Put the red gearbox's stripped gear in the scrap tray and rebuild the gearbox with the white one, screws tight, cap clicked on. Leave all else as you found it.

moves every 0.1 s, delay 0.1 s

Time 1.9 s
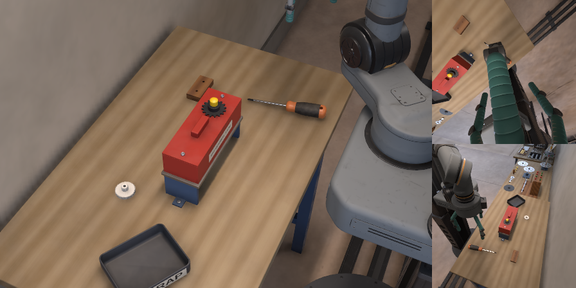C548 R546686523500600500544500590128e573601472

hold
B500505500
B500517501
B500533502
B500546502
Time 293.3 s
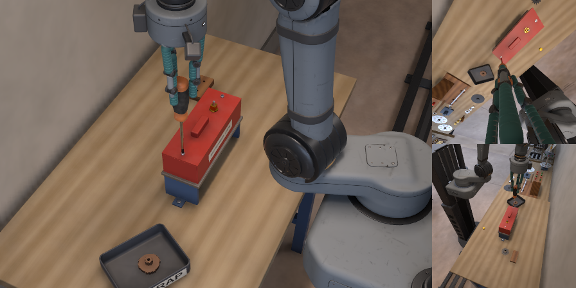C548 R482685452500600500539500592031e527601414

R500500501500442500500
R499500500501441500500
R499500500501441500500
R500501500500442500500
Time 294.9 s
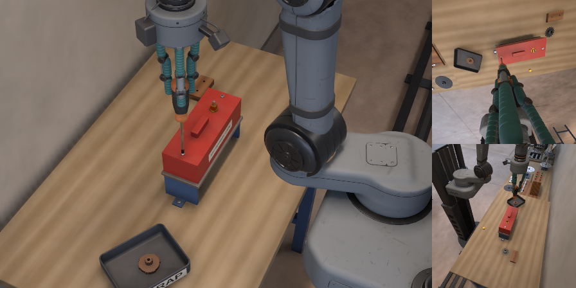C548 R482685452500600500501500600031e528601416

R500502499500560500500
R500502499500560500500
R500502500500560500500
R499502500499560500500
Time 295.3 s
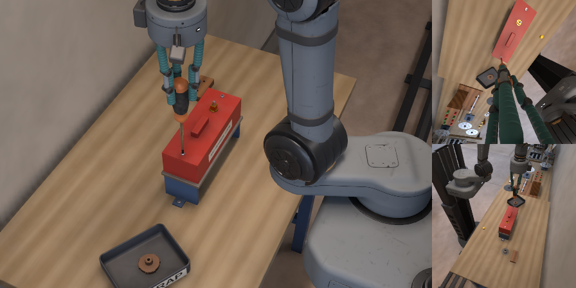C548 R482685452500600500579500562031e526601414

R499502500500560500500
R499502499500560500500
R500502500500560500500
R500502500500560500500
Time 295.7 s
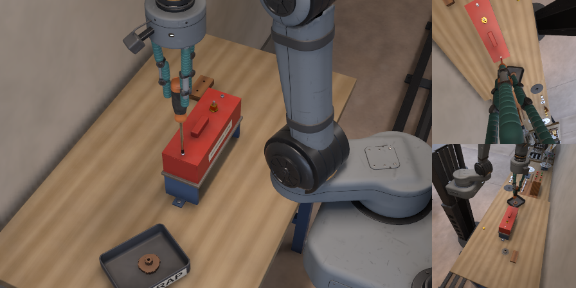C548 R482685452500600500598500478031e524602412

R499502500500560500500
R499502500500560500500
R499502500500560500500
R499502500500560500500
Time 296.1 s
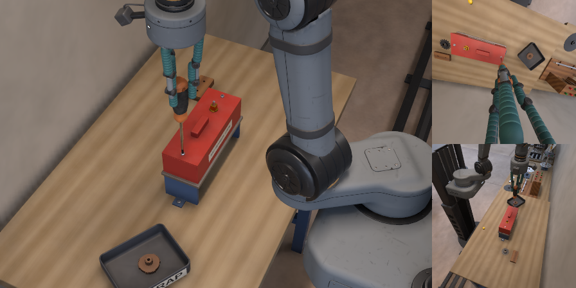C548 R482685452500600500544500410031e523602410

R499502501500560500500
R500502501500560500500
R500501501500556500500
R500500500500536500500
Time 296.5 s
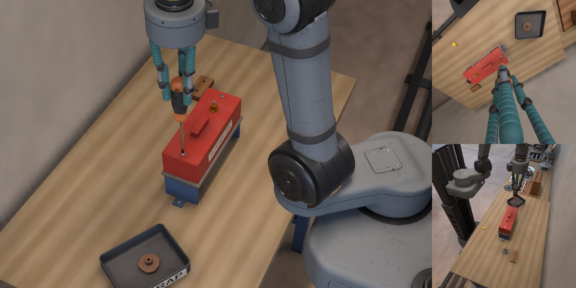C548 R481685452500600500450500413031e521603409

R500498500500509500500
R500498500500478500500
R500499500500454500500e500501499
R500500500500443500500
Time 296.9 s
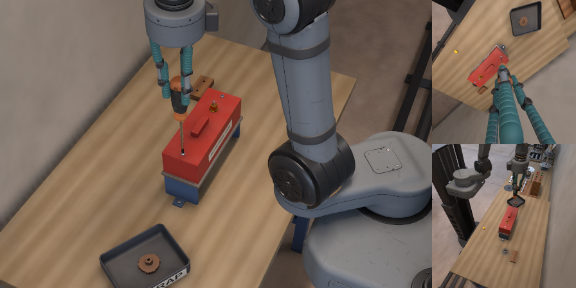C548 R481685452500600500463500407031e522603409

R500500499501441500500
R501500500501442500500
R501500500500442500500
R501500500500441500500
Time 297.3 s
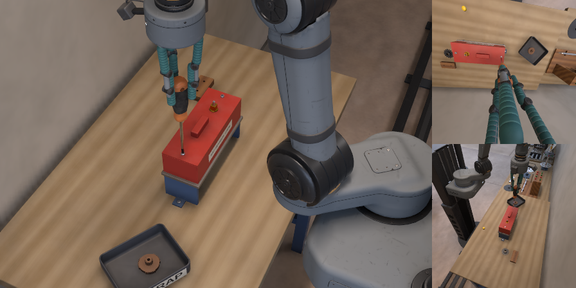C548 R482685451500600500549500413031e522603409

R500500500500441500500
R500500500500442500500
R500500501500442500500
R501500501500441500500
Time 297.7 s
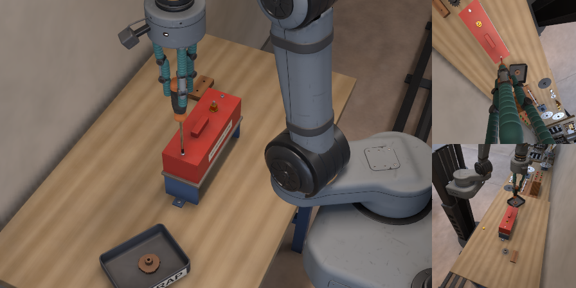C548 R482685451500600500599500483031e523602411

R501499501500441500500
R500500501500442500500
R500500500500442500500
R500500500500441500500e503499503
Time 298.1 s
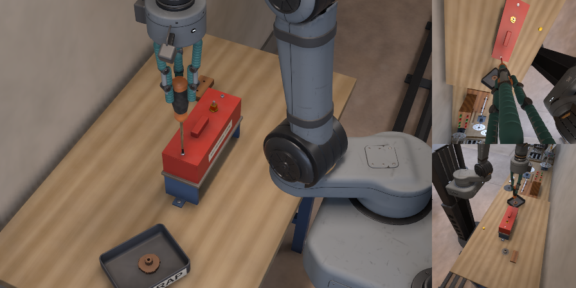C548 R482685452500600500567500574031e526601414

R500500500500441500500
R500500500500442500500
R500500501500441500500
R500500501500441500500
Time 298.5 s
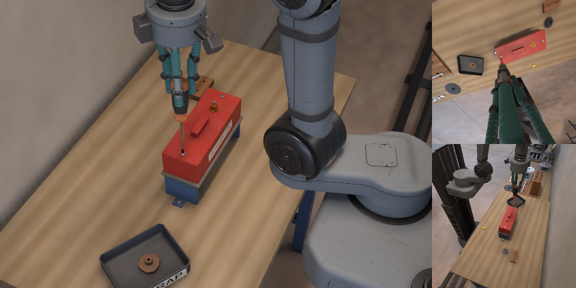C548 R482685452500600500495500600031e527601415

R499500501500442500500
R499501500500443500500
R500503500500447500500
R500503500500467500500
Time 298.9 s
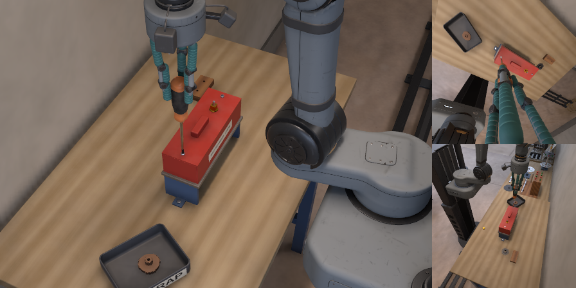C548 R481685452500600500420500560031e529601419

R500502500500488500500
hold
hold
R500501500500526500500e496500492
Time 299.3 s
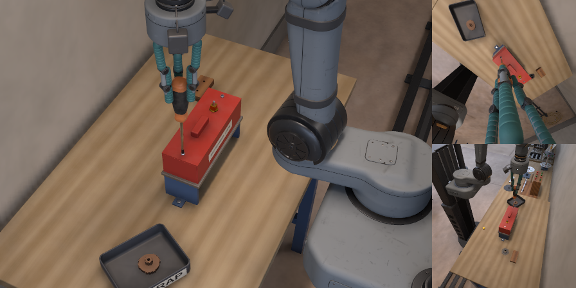C548 R482685452500600500410500543031e530601421

R500501500500551500500
R500501499500559500500
R500501499500559500500
R500501500499559500500
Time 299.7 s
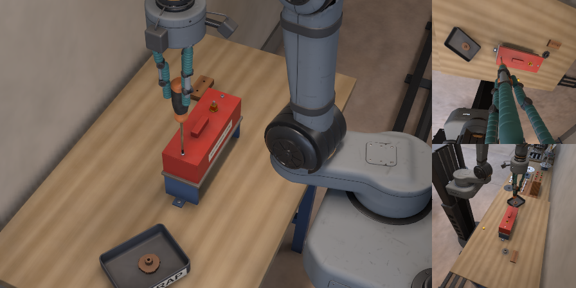C548 R482685452500600500458500591031e528601417

R500501500499559500500
R500501500500559500500
R500501499500559500500
R500501500500559500500
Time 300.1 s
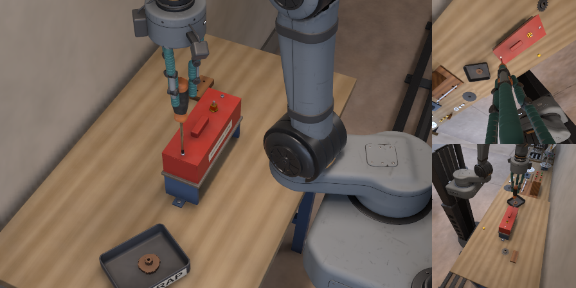C548 R482685452500600500545500589031e526601415

R500501500500558500500
R500501500500558500500
R500501500500559500500
R500501500500559500500
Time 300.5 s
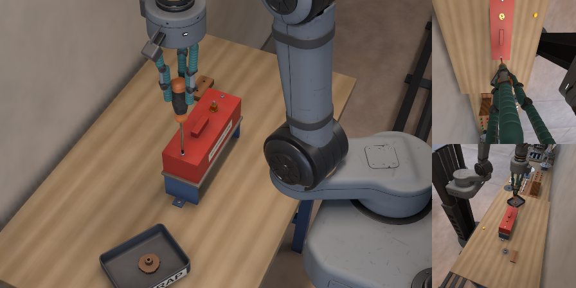C548 R482685452500600500600500510031e524602412

R500501500500559500500
R499501500500559500500
R499501500500558500500
R499501500500558500500
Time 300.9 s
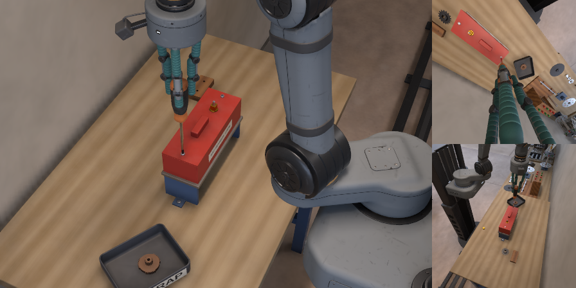C548 R482685452500600500578500437031e523602411

R499501500500559500500
R499501500500559500500
R499501500500558500500
R499501500500558500500
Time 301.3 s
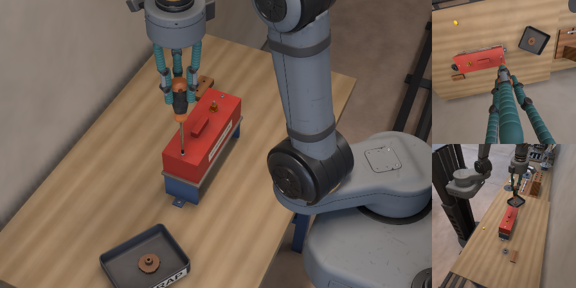C548 R482685452500600500499500400031e522603410

R500501500500555500500
R500500500500534500500
R500498500500507500500
R500498500500477500500
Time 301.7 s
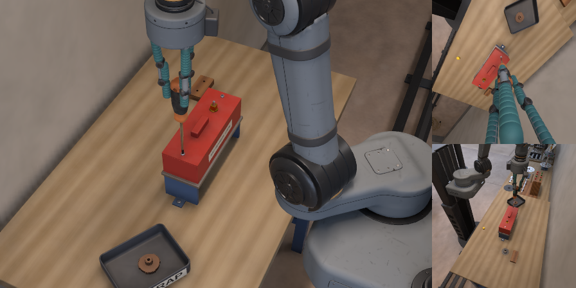C548 R481685452500600500441500419031e521603409

R500499500500453500500
R500499500500443500500
R500500500500442500500e501500500
R501500500500441500500
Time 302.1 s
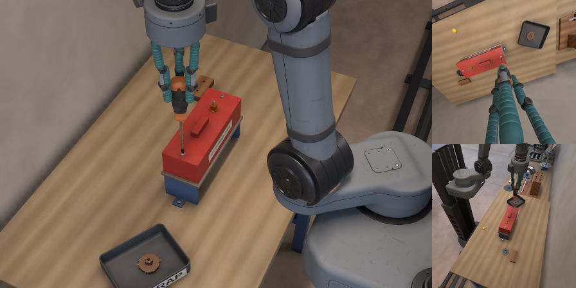C548 R481685452500600500517500401031e522603410

R501499499501441500500
R501499500501442500500
R500500501500442500500
R500500501499441500500
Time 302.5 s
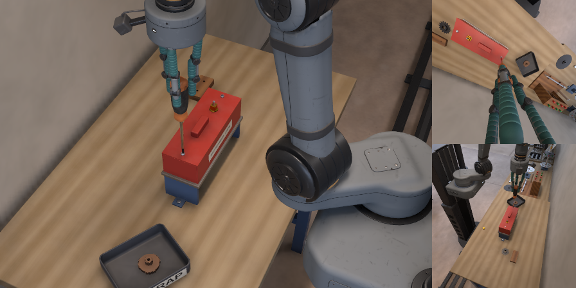C548 R482685451500600501581500442031e523602410

R500500500500441500500
R501500500500442500500
R501500501500442500500
R500500501500441500500
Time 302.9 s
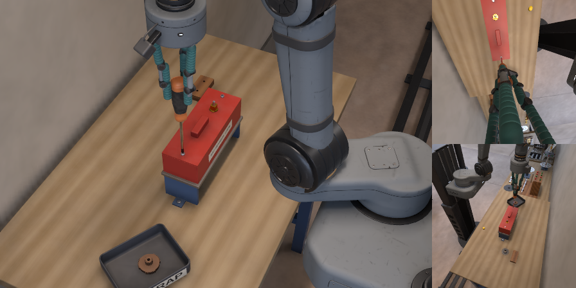C548 R482685452500600500593500538031e525602412

R500500501500441500500
R500500500500442500500e502499503
R500500500500442500500
R499500500500441500500
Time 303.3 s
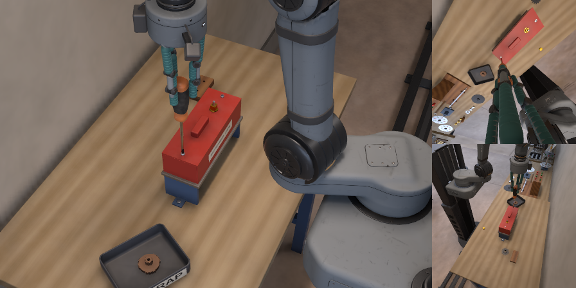C548 R482685452500600500539500592031e526601414

R499500501500441500500
R500500501500442500500
R500500500500442500500
R500501500500442500500
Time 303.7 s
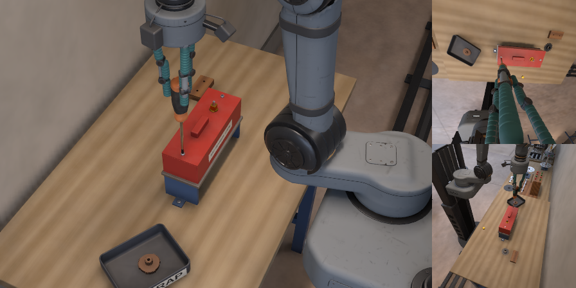C548 R482685452500600500453500588031e528601417

R500502500500446500500
R500502500500467500500
R500501500500489500500
hold
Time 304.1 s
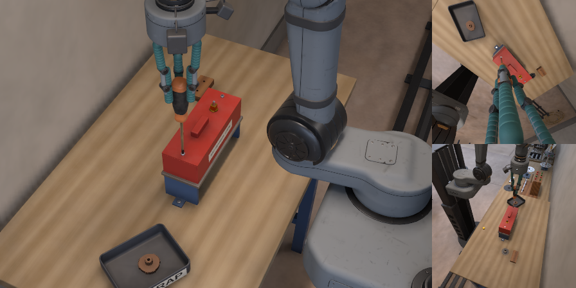C548 R482685452500600500410500543031e530601420

hold
R500501500500525500500
R500502500500550500500e494501489
R500502500500559500500
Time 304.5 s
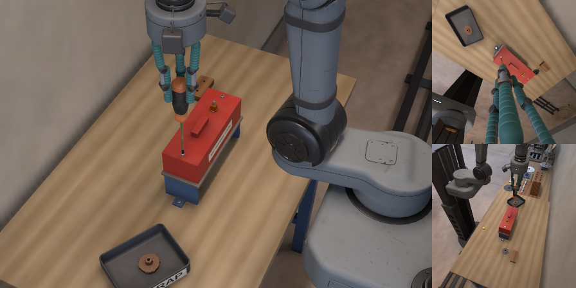C548 R482685452500600500423500564031e530601420

R500502499500560500500
R500502500500560500500
R500502500499560500500
R500502500499560500500
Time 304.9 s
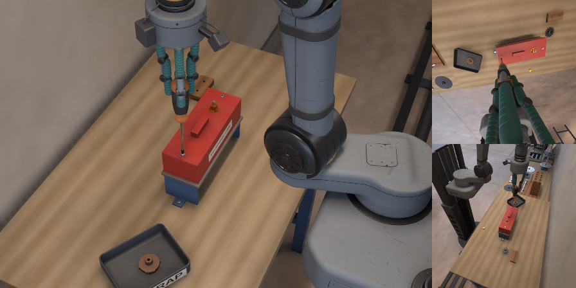C548 R482685452500600500501500600031e527601416

R500502500500560500500
R500502499500560500500
R500502500500560500500
R500502500500560500500
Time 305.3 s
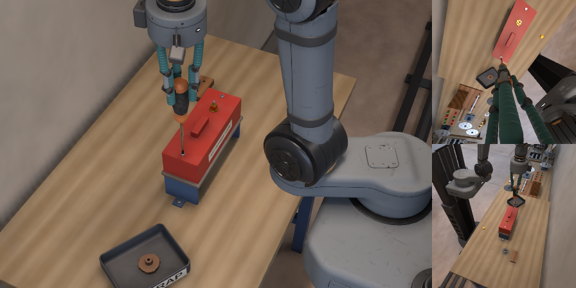C548 R482685452500600500579500562031e525601413

R500502500500560500500
R500502500500560500500
R499502500500560500500
R499502500500560500500
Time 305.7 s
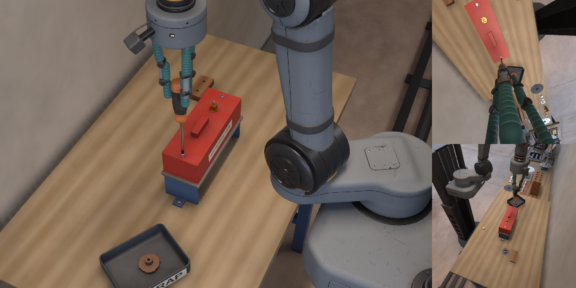C548 R482685452500600500597500478031e524602412

R499503500500560500500
R499503500500560500500
R499503500500560500500
R499503500500560500500
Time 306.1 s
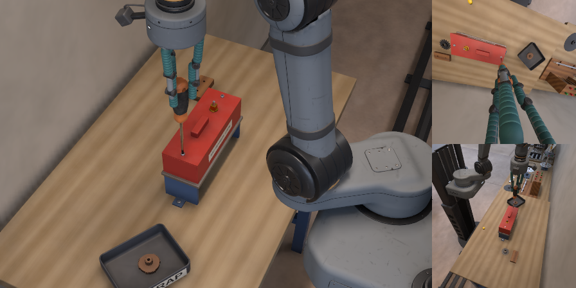C548 R482685452500600500544500410031e522602410

R500503501500560500500
R500503501500560500500
R499503501500556500500
R499500500500535500500
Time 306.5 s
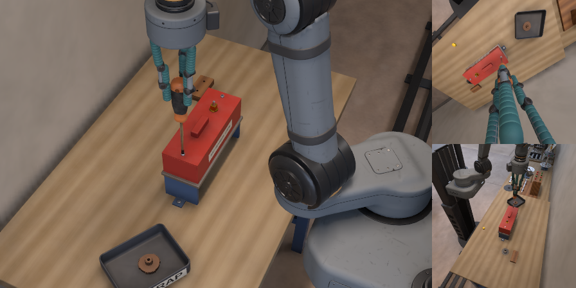C548 R481686452500600500450500414031e521603409

R500498500500509500500
R500498500500478500500
R500499500500454500500
R501500500500444500500
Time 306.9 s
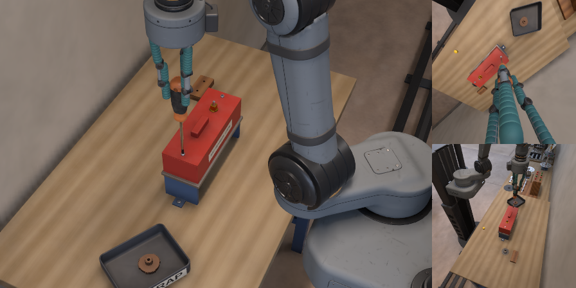C548 R481685452500600500463500407031e521603409

R501500500500442500500
R501500500500441501500e501499499
R500499500500441500500
R500499499501442500500
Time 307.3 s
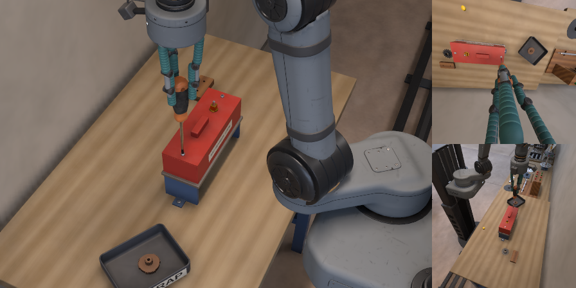C548 R482685452500600499549500413031e522603410

R500500500501442500500
R501500501500441500500
R501500501500441500500
R501500500500442500500
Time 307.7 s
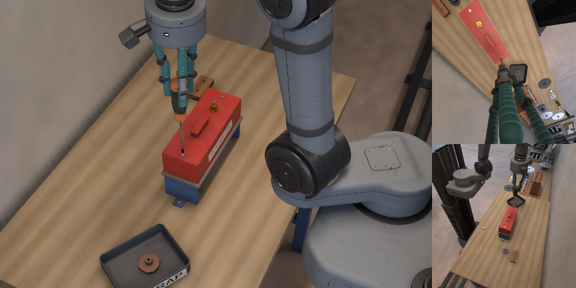C548 R482685452500600500599500484031e523602410

R500500500500442500500
R500500501500441500500
R500500501500441500500
R500500501500442500500
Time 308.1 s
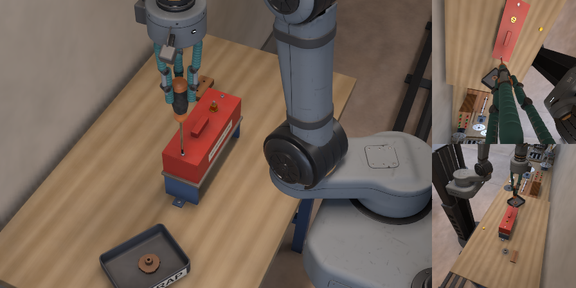C548 R482685452500600500575500567031e525601412

R500500501500442500500
R500500500500441500500
R500500500500441500500
R500499500500442500500
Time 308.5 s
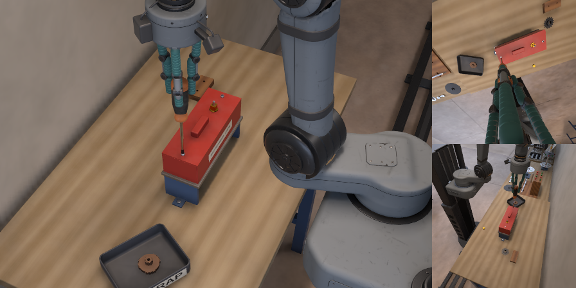C548 R482685452500600500495500600031e527601416

R500500500500442500500
R499502500500442500500e503500505
R499503500500447500500
R500502499500467500500
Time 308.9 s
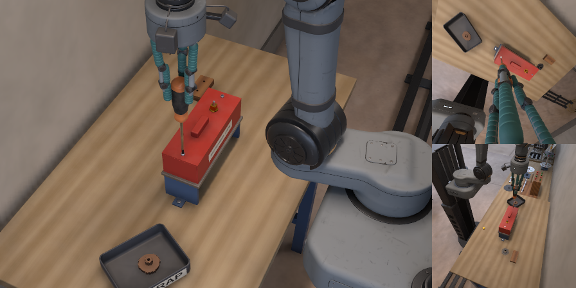C548 R482685452500600500420500560031e529601419

R500501500500488500500
hold
hold
R500502500500526500500
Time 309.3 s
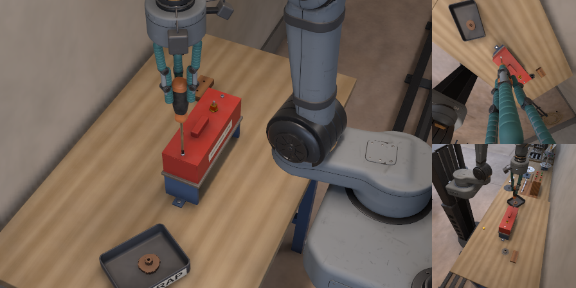C548 R482686452500600500410500543031e530601420

R500502500500550500500
R500502500500559500500
R500502500500560500500
R500502500499560500500
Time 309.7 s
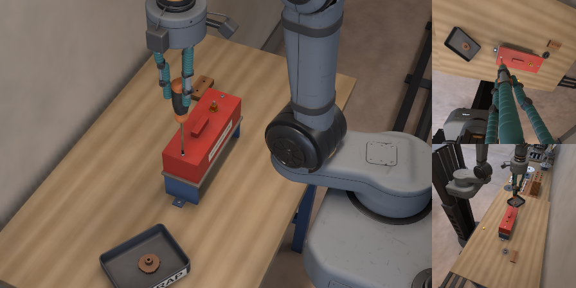C548 R482686452500600500458500591031e529601418

R500502500499560500500
R500502500500560500500
R500502499500560500500
R500502500500560500500
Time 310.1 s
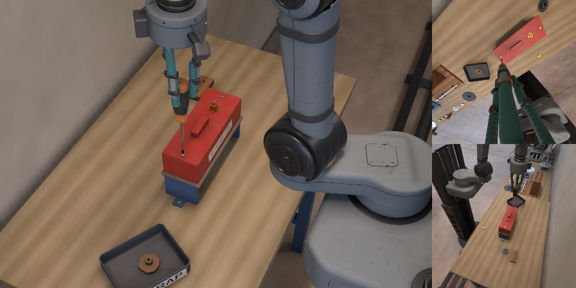C548 R482686452500600500554500584031e526601414

R499502500499559500500
R499503500499560500500
R500503499500560500500
R500503499500560500500
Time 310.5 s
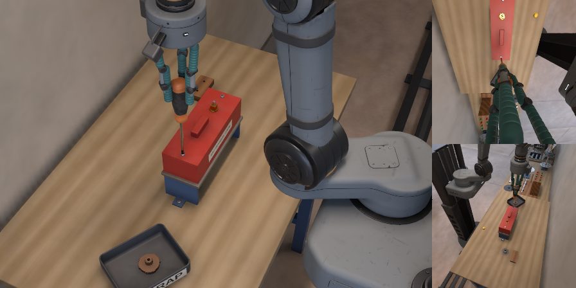C548 R482686452500600500598500522031e524601413

R499503500500560500500
R499503500499560500500
R499503500500560500500
R499503500500561500500
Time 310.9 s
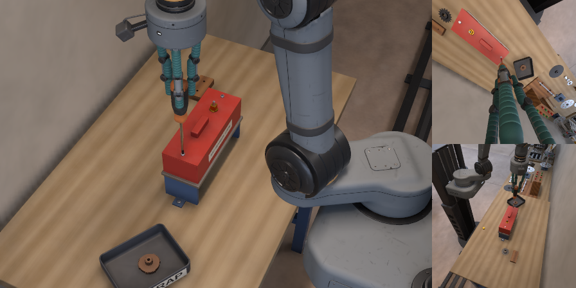C548 R482686452500600500579500439031e523602411

R499503500500559500500
R499503501500545500500
R500500501500482500500
hold
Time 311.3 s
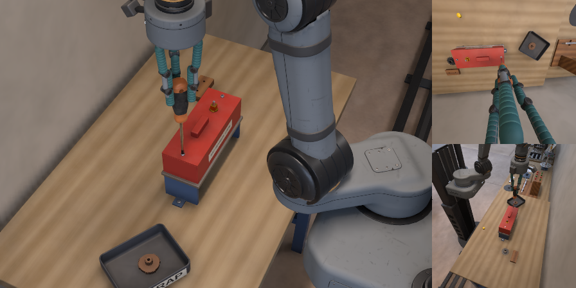C548 R482686451500600500529500404031e522603410

hold
hold
hold
R499499500501498500500
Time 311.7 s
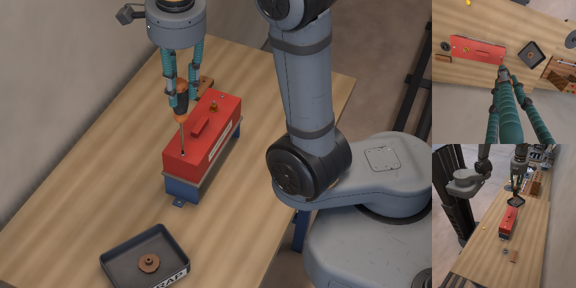C548 R482686452500600500550500414031e523602410

R499497500501497500500
R499490500501496500500
R501482501
R506474505501497503500
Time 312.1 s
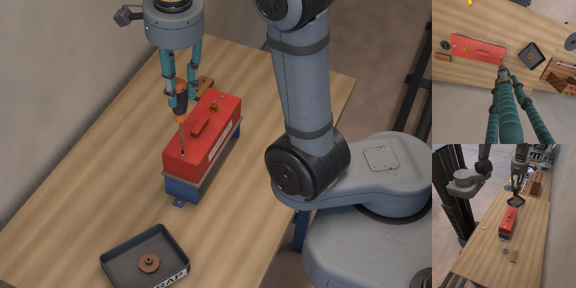C548 R481686452501600500553499415031e523602410

R514472509500496506500
R523490519499494509500
R530502530499492511500
R536505535500490514500
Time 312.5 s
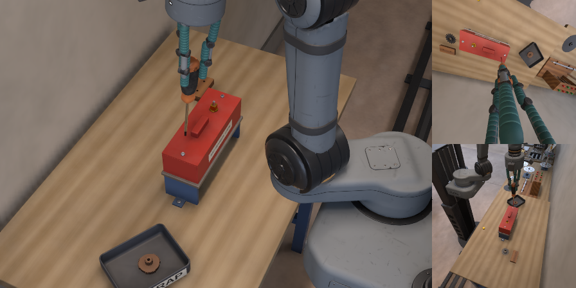C548 R488677458489599500560507420031e529601409

R539504535501489515500
R540505535502489515500
R539507535503489514500
R538510534504489514500
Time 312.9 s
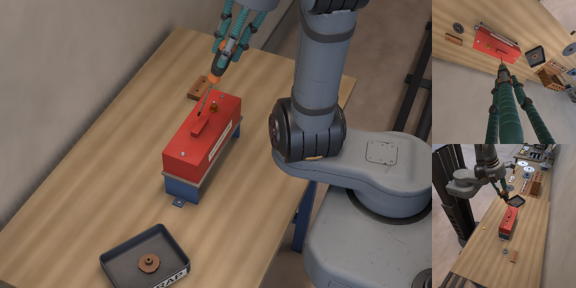C548 R505679473466594499568524430031e535601414

R539512532506490515500
R540515531509491517500
R540517530511492517500
R539518529512492517500
